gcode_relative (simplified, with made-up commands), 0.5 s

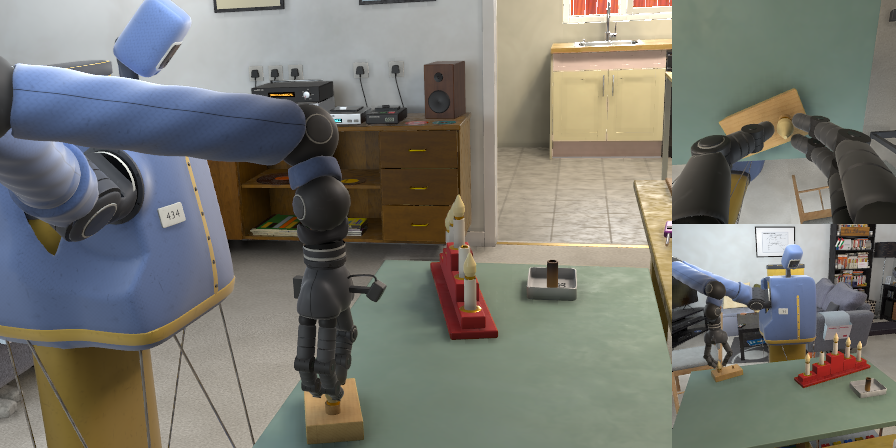R 656 -424 82, 0 0 -100, -1 -100 0, 22, tips 0 -24 177, 15 20 178, -15 20 178. Camera 1118 -1446 615, -38 89 -26, 92 38 -6

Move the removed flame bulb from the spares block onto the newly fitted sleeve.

G91 G1 X-0.6 Y0.3 Z-8.2 A0.0 B0.0 C0.0 S0.0
M100 (thumb) 0.0 4.3 -0.7
M100 (index) 0.0 -4.3 -0.6
M100 (middle) 0.0 -3.8 -0.7
